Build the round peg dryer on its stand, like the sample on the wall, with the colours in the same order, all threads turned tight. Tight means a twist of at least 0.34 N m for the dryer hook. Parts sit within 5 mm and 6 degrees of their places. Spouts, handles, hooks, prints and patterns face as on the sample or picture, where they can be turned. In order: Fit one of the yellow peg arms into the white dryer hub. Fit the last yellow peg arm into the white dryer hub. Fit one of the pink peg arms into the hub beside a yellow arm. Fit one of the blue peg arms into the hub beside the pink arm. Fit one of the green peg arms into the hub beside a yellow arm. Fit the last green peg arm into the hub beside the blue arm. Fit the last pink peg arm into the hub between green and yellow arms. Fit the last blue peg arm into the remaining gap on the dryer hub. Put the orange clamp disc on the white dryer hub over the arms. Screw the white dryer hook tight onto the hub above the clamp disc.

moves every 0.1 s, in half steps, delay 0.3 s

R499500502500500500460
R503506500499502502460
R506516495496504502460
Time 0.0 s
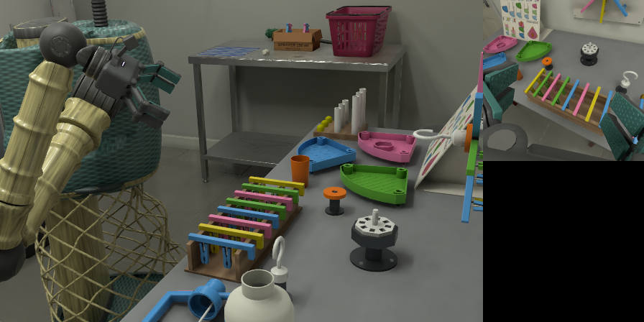C521 R458568521582556513490536407112e359645505

R514534488492506504460
R520556480487510508460
R527576473483514510500
R532592467480518510500
R535600463476520512500
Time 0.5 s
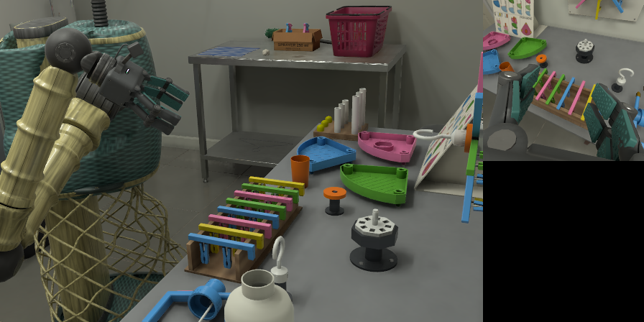C521 R460574519581558508486532406070e358646506

R535602463476520512500
R532594467479518512500
R527582470480516510500
R521562478484512508500
R514538488491508506500
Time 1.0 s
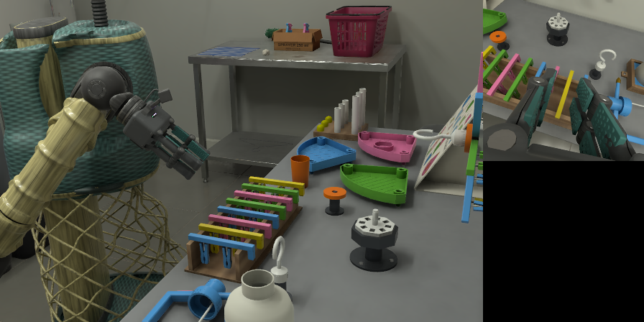C521 R469599509574565483469511406031e347651513

R506520495495506504500
hold
R500500500
hold
hold
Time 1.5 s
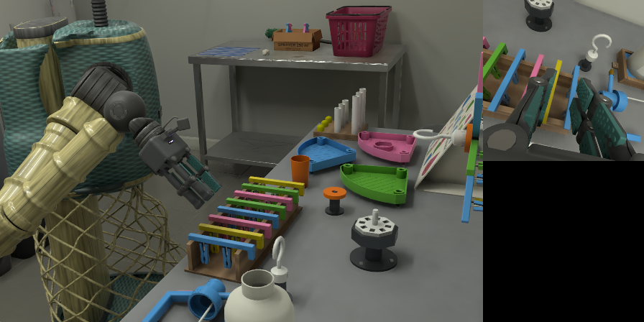C521 R474611505568567470460500408031e342650515

hold
hold
R500498503
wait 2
R502500501
R508506499
R517516497
R531532495e507508500
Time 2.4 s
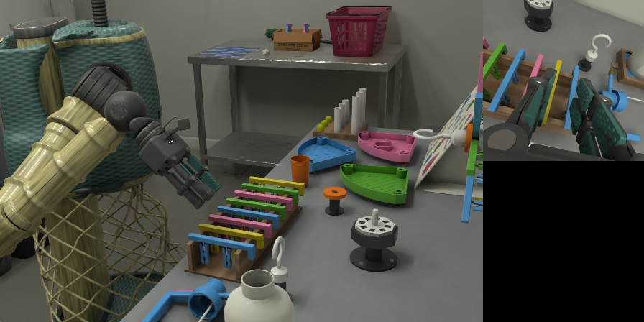C521 R474611505568567470460500408031e342650515

R542546494
R550554492
R550556492
R542554494
R531552495
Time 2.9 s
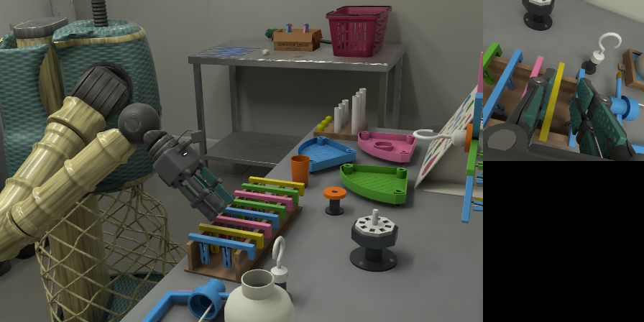C521 R481619503568567470460500408031e344651514

R516542499
R504528501
R499514502
R499506502
hold
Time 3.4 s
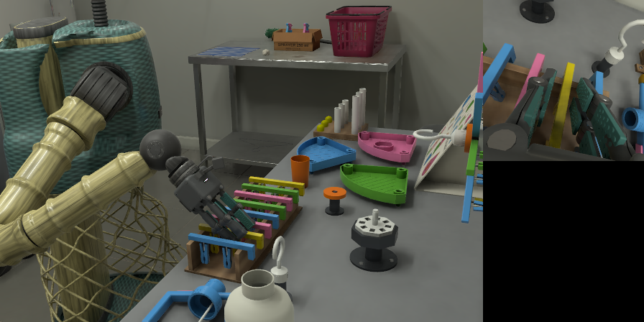C521 R490633502568567470460500408031e345651514

hold
R500500500500500500469
hold
hold
R500498503
hold
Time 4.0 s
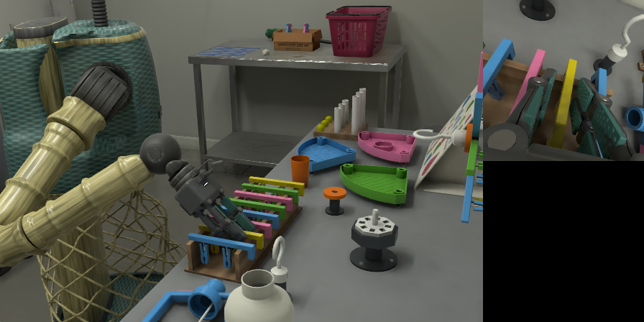C521 R490634502568567470460500408028e344652515

hold
hold
hold
R500490500
R500476500e510500493
R500456500
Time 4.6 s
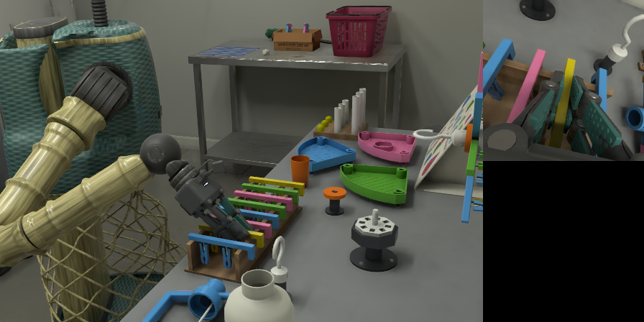C521 R490634502568567470460500408010e344652515

R502438501
R513420502
R531412505
R563430509
R592456513
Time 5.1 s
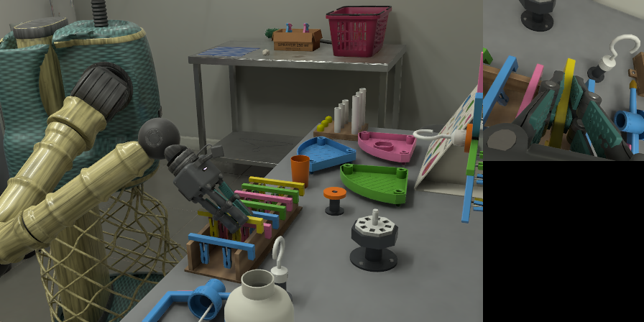C521 R490623502568567471460500408010e348649512

R610480516498500499500
R614492517
R614498517
R614498517
R610502516
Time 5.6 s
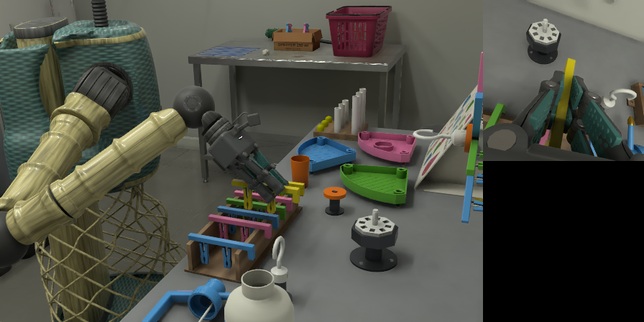C521 R512611505567568470460500408010e367631497

R601508515
R566528511
R532546507
R507544500
R500530500
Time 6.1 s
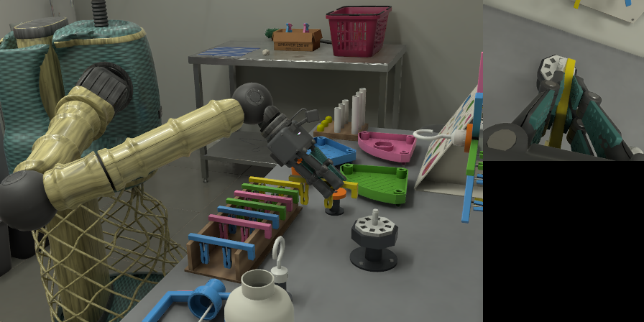C521 R541612509567568470460500408010e390605488

R498516503
hold
R499498504
hold
hold
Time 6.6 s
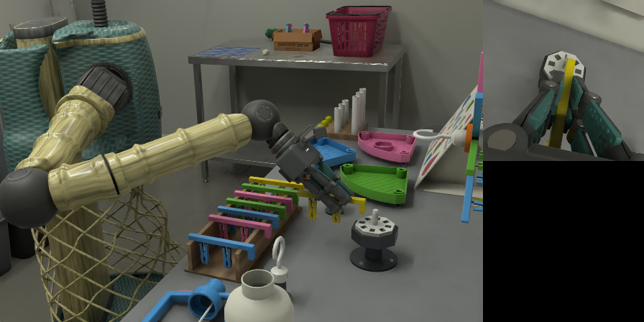C521 R543620509568567471460500408010e391603487

hold
R502510501498500499500
R502522501500500497500
R500524500
R500520497
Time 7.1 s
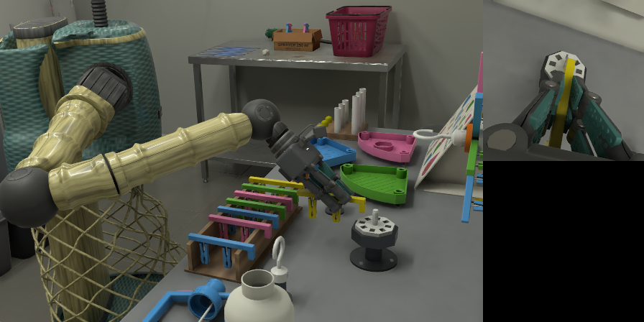C521 R543620509568567470460500408010e392603487

R501520498
R500522503
R499520504
R500522503
R500516500
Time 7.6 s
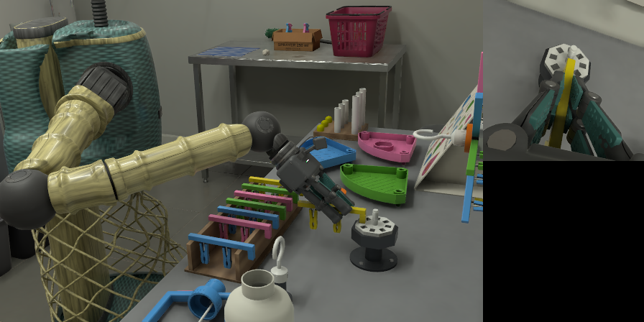C521 R543626509569566470460501408010e390605488

R499512502
R500506503
hold
hold
R499500502500500500510
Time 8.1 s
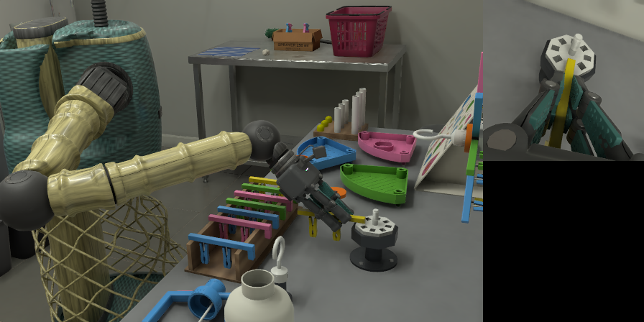C521 R543631509569566470460501408010e390605488

hold
hold
R502498501
hold
R499490502
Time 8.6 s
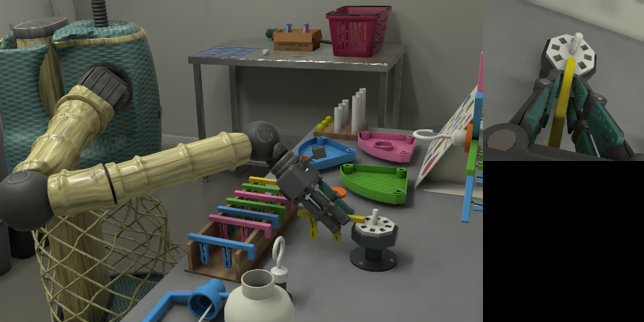C521 R543631509569566470460501409021e390605488

R495478504
R491456506
R487440510501500506509
R480436530508500523500
R471446556518500543500
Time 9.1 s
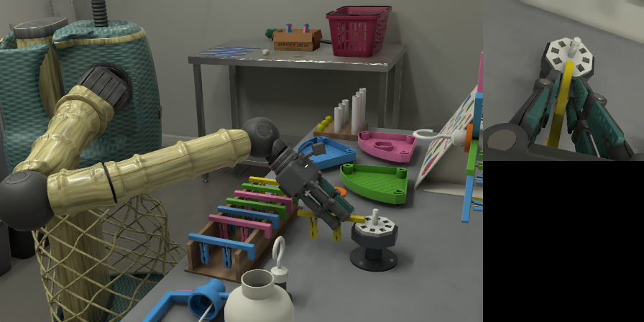C521 R542629509569566470460501408021e390605488

R467468575524500558500
R467488582528502566500
R466496587531502570500
R466498587531500570500
R463500587531500570500
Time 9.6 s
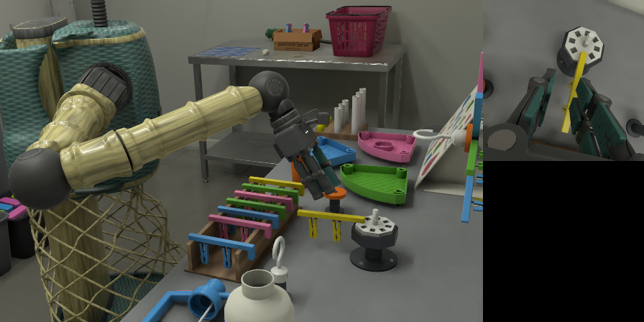C521 R535617521543588481460500408030e400593487

R461500586531500570500
R459506589530502564500
R458512591526502556500
R462516581519500541500
R468516573515500531500
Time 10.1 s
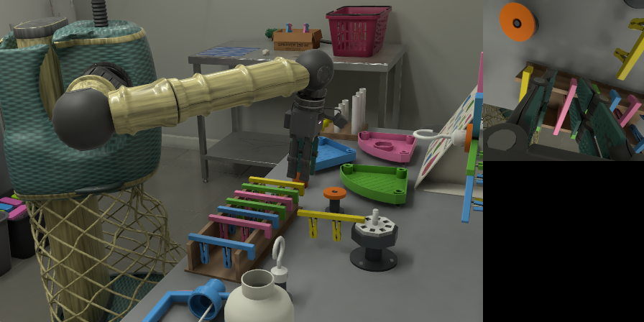C521 R526616544483598507460500408030e422567491

R475514554510500520500
R485508534506502512500
R494504515
R498502506500500503500
hold
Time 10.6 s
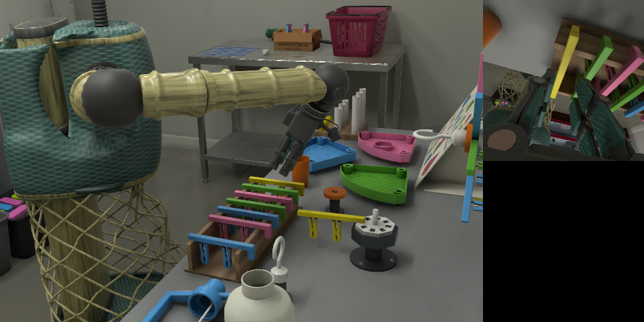C521 R517620562454587520460500408030e436560496

hold
R499506504
R500514507
R501524506500502500500
R499530504
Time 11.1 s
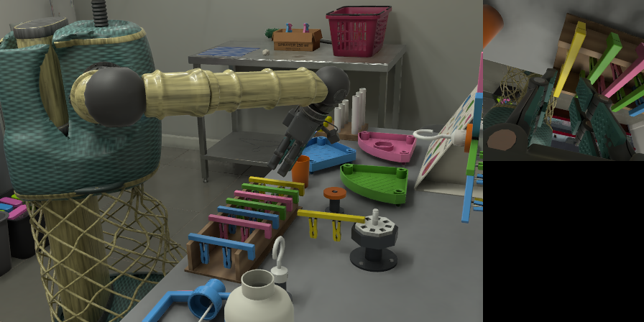C521 R517621563453586521460500409030e437559497

R499534502
R499534502
R500528503
R499518502
R500510500
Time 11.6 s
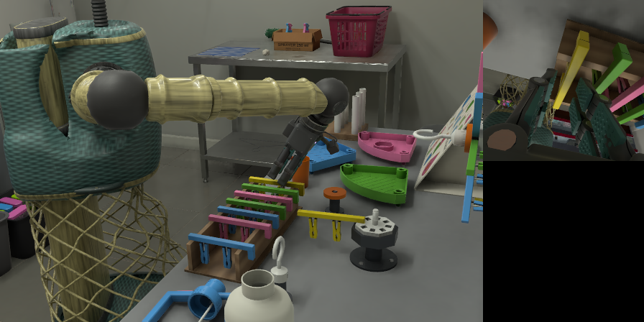C521 R517628564453586521459500409030e438560497

hold
hold
R499500502500500500470
hold
hold
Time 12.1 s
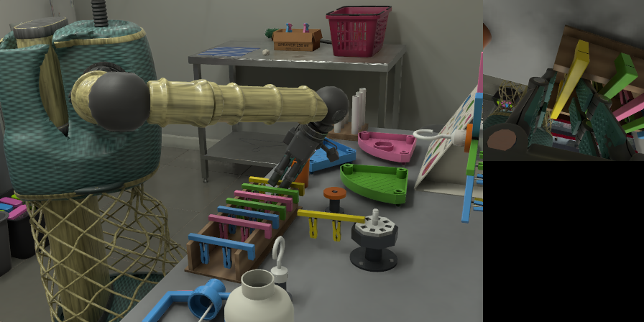C521 R517632564453586521459500409030e439561497

R500498503
hold
hold
hold
hold
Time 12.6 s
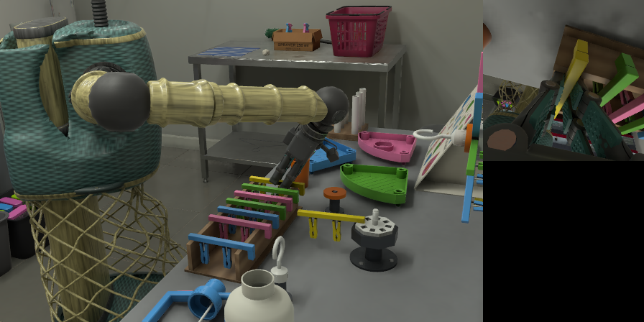C521 R517632565453586521459500409010e439561497

R500488500
R500472500
R499448502
R503426500500504500500
R516414485500520500500
R535416466500538500500
R552444449500558500500e476510489
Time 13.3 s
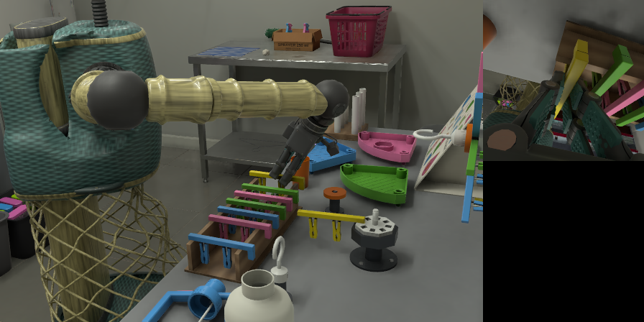C521 R517627564453586521459500409010e438560497

R565478436500572500500
R569498429500578500500
R571504431500580500500
R571504433500580497500
R572504433498580496500
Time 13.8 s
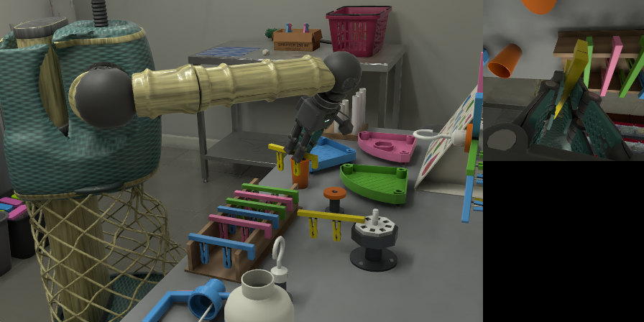C521 R528610554465586538426500433010e432560495

R571504431497580498500
R572506429498580499500
R572504429498580499500
R571504431497580498500
R571502431498580496500
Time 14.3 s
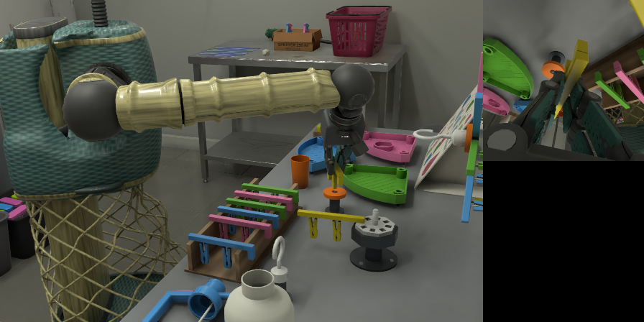C521 R547611535499586552400499500010e427564493

R571502431498580496500
R572502429497580498500
R569504434497576498500
R551524451497560498500
R532544474497540498500
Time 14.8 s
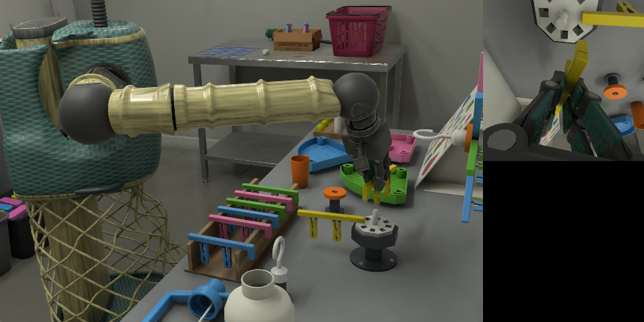C521 R566612515534586539426499567010e426563493

R516544492498520499500
R503532502
R498516506
hold
hold
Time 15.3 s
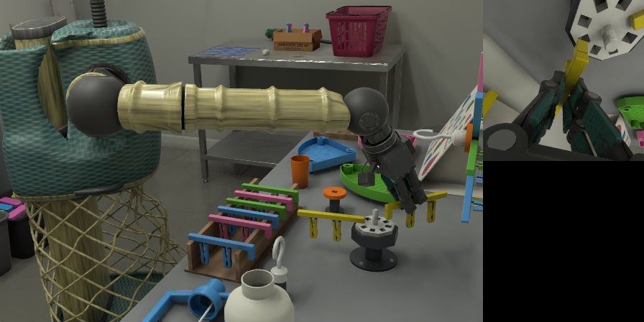C521 R578619502548586520463499593010e430560495

hold
hold
hold
R499502502
R499504502
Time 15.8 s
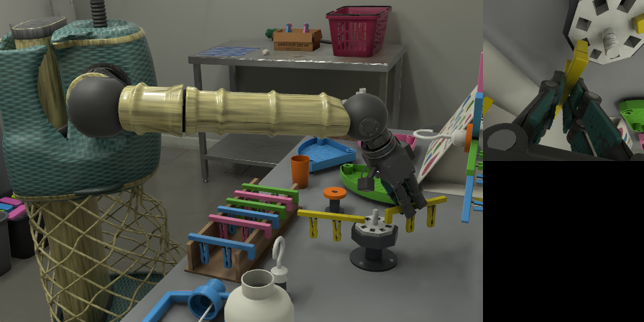C521 R578621503548586519463500593010e430560494

hold
hold
hold
R501502508
R504502518
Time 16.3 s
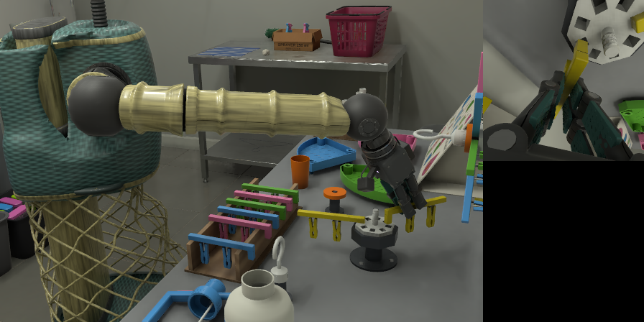C521 R578622503548586519463500593010e430561494

R505502526
R507502530
R505506526
R503514520
R500520510
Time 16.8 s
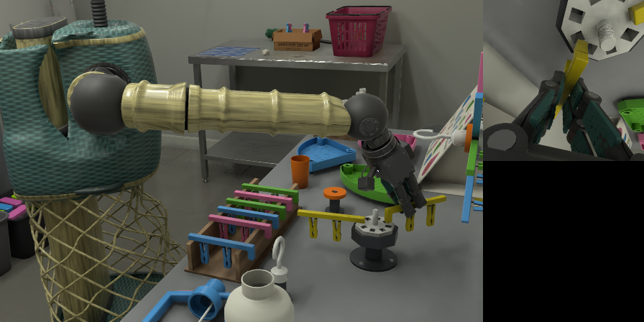C521 R579622506548586519463500593010e431560495

R501524506
R500534503
R500542500
R500550497
R499554494
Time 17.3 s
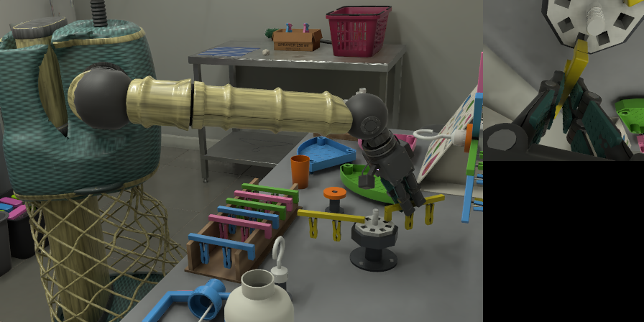C521 R580624510547586518463501593010e433559496

hold
R498528496
hold
hold
R500500500
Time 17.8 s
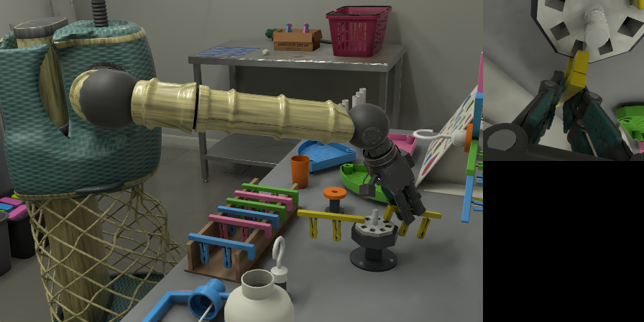C521 R581630511547587519463500593011e434560496

R501486498
R506458502501500496500
R504430511501496496500
R489420529502478494500
R467426548503456492500
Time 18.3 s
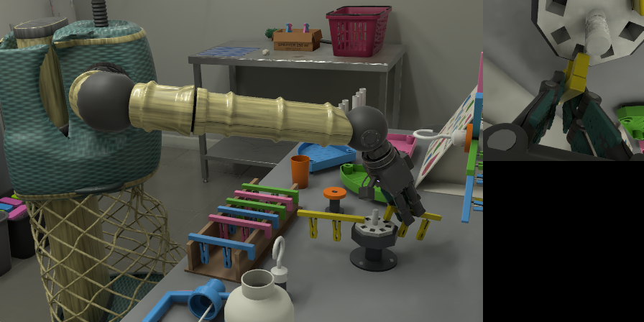C521 R580629510548586519463499593010e433561495

R447454562506438492500
R433482567508428493500
R426498570509422494500
R423502567511422496500
R424502563511422498500
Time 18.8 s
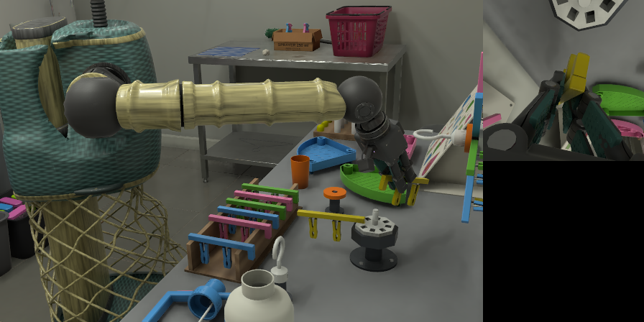C521 R575612517545582534439500579010e428562493

R424502563511422498500
R424502563512424501500
R424500563510424503500e527500507
R424500563510422503500
R422502562511422506500
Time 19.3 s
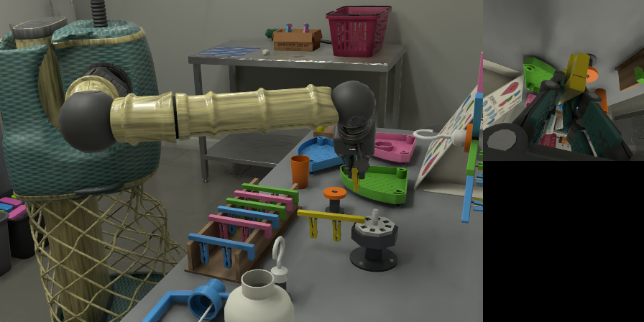C521 R555612534514576563402501521010e426567492

R423500560510422507500
R423500560510422507500
R425500561508422509500
R426502557507424510500
R436510547506434509500
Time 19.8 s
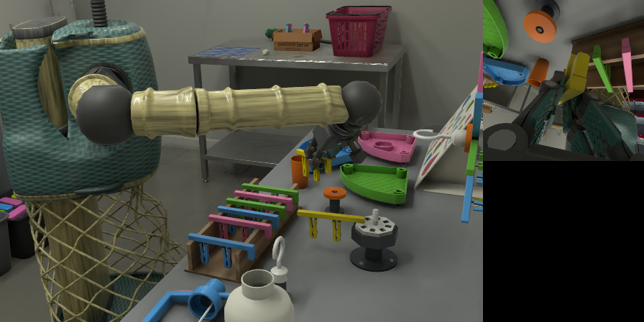C521 R534612550467570563412500453010e434564495

R449522535504448508500
R471528516504470505500
R489528502
R498516499
hold
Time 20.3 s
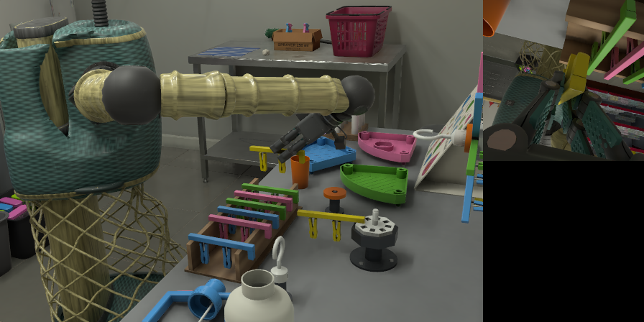C521 R516613565431564534456500410010e445559500

hold
hold
hold
hold
hold
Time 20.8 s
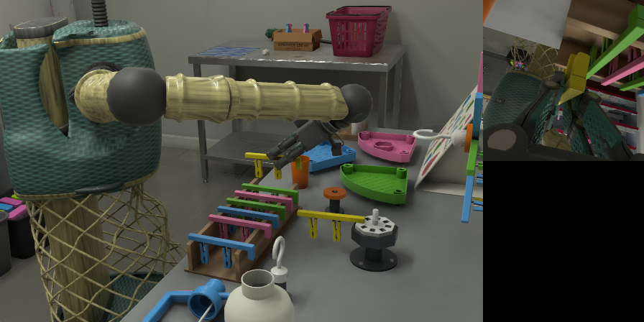C521 R515617565429563532460500409010e446560500

hold
R500498500
hold
hold
hold
R499508502
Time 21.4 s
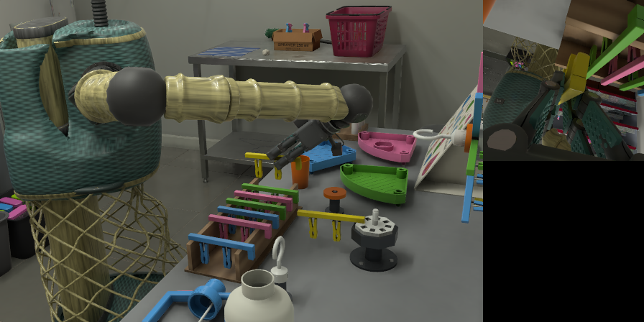C521 R515617565429563532460500409010e446560500

R499518502
R500534500498500499500e504516498
R500546500
R500548500
R500540500500500497500
R499530502
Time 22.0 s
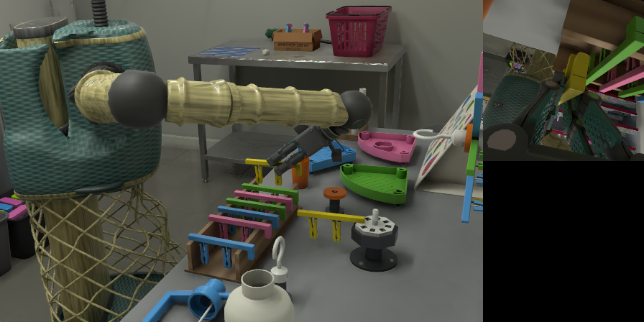C521 R515623564429563531460500408010e447562500

R499522502
R499518502
R499514502500500500511
R499506502
hold
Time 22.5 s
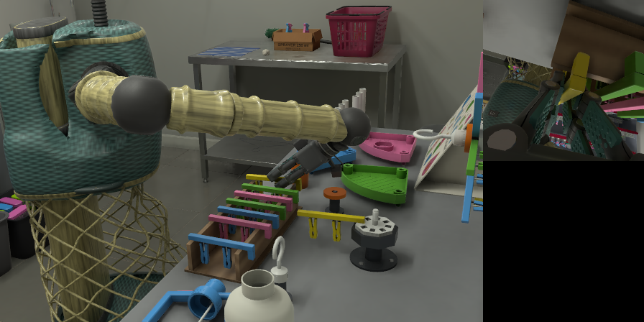C521 R515632564430564531460500409010e448564500

hold
R500500503498500499509
hold
hold
R500498500
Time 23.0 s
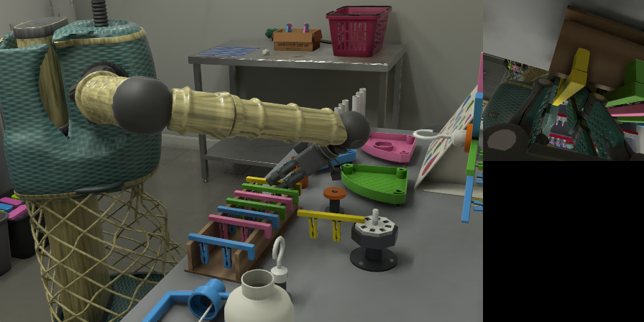C521 R515633564430564531460500409025e448565500

hold
R499494502498500493500
R498486503492500484500
R495476504487500471500
R494470505483500463500
R495474504485500467500
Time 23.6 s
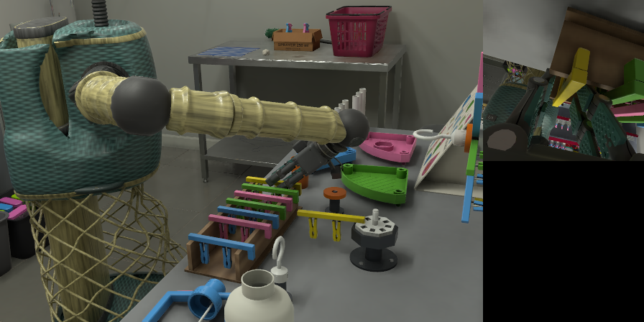C521 R515633564432567530460500408030e447564500

R498482503489500477500
R499492502496500489500
hold
hold
hold
